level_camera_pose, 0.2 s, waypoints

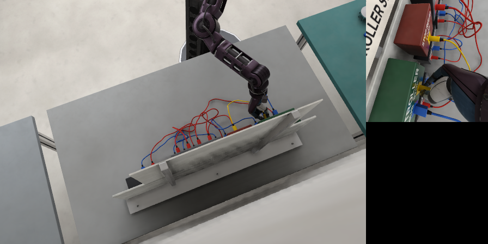R 311 1052 352, 73 57 -39, -66 72 -19, 0, tips 14 32 104, 13 52 105, 6 37 52, -9 36 47, -18 35 43. Base. Camera 2058, -2 95 30, 100 2 0
R578763338573557461434572481000t500500500i500500500m500500500r500500500l500500500 B500500500

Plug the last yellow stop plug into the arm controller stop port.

R578763338573557462434573482000t500499500i500501500
